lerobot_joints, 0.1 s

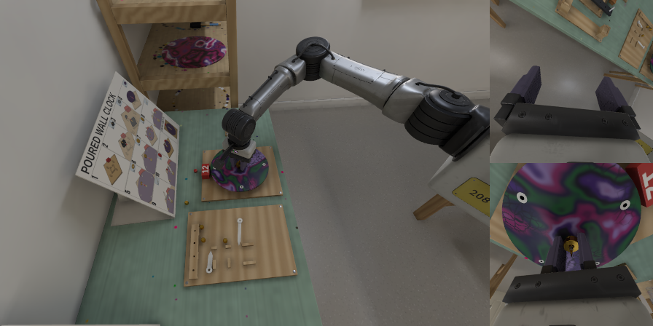R joints 92 95 -106 104 87 -76 165, 358 -589 45, 0 0 -100, 41 -91 0, 23. L joints 71 52 -45 127 81 -89 -129, 467 191 274, 43 -39 -81, -35 -90 25, 94. Torso joints 336. Base. Camera 659 -209 659, -40 -47 -79, -76 64 1
{"right_j1.pos": 92.3, "right_j2.pos": 94.6, "right_j3.pos": -106.3, "right_j4.pos": 103.5, "right_j5.pos": 86.7, "right_j6.pos": -76.2, "right_j7.pos": 164.8, "right_grip.pos": 25, "left_j1.pos": 70.6, "left_j2.pos": 51.9, "left_j3.pos": -44.7, "left_j4.pos": 127.4, "left_j5.pos": 81.4, "left_j6.pos": -88.9, "left_j7.pos": -128.5, "left_grip.pos": 100, "t1.pos": 336.3, "forward.pos": 0.0, "left.pos": 0.0, "turn_left.pos": 0.0}

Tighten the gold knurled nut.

{"right_j1.pos": 92.3, "right_j2.pos": 94.6, "right_j3.pos": -106.3, "right_j4.pos": 103.5, "right_j5.pos": 86.6, "right_j6.pos": -76.2, "right_j7.pos": 165.0, "right_grip.pos": 37, "left_j1.pos": 70.6, "left_j2.pos": 51.9, "left_j3.pos": -44.7, "left_j4.pos": 127.4, "left_j5.pos": 81.4, "left_j6.pos": -88.9, "left_j7.pos": -128.5, "left_grip.pos": 100, "t1.pos": 336.3, "forward.pos": 0.0, "left.pos": 0.1, "turn_left.pos": 0.0}
